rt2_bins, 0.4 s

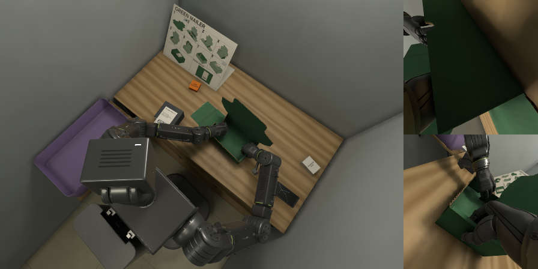R 495 -115 64, 2 4 -100, 9 100 4, 8, tips 12 23 105, 19 45 104, 5 44 104, -9 36 46, -19 35 45. L 536 81 54, 76 35 -55, -41 91 2, 0, tips 11 -30 104, 20 -43 104, 5 -43 105, -8 -36 49, -18 -35 45. Base. Camera 131 -141 1223, 23 22 -95, 70 -72 1

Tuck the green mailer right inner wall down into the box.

0 132 128 137 126 124 129 255 128 128 128 128 128 128 128 128 128 128 128 128 128 128 128 128 128 128 128 128 128 255 128 128 128 128 128 128 128 128 128 128 128 128 128 128 128 128 128 128
